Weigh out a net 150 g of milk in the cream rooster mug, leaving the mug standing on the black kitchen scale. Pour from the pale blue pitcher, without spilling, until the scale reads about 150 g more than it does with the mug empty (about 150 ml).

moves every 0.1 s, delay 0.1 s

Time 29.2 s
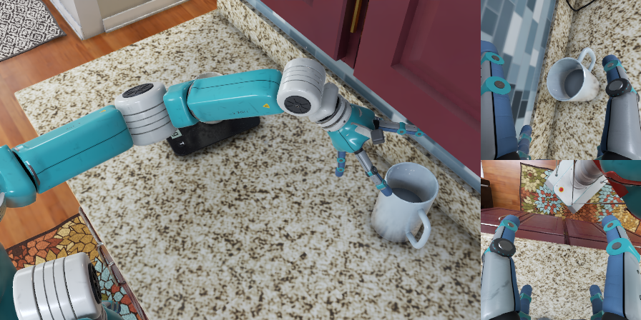C551 R456669309499600499501501600126t500427623i572500623m500572623r428500623e471639242 L563668397574567490486500401126t500573623i593500612m500427623r406500611e459661414

hold
hold
hold
hold
hold
Lr497500497
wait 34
Li503500497
hold
hold
hold
hold
Lr497500497
hold
hold
hold
hold
hold
hold
hold
hold
hold
hold
hold
hold
hold
hold
hold
hold
hold
hold
hold
hold
hold
hold
hold
hold
hold
hold
hold
hold
hold
hold
hold
hold
Lr497500497
hold
hold
hold
hold
hold
hold
hold
hold
hold
hold
hold
hold
hold
Li503500497
hold
hold
hold
hold
hold
hold
hold
hold
hold
hold
Lr497500497
hold
hold
hold
hold
hold
hold
hold
hold
hold
hold
hold
hold
hold
hold
hold
hold
hold
hold
hold
hold
hold
hold
hold
hold
hold
hold
hold
hold
hold
Li503500497
done
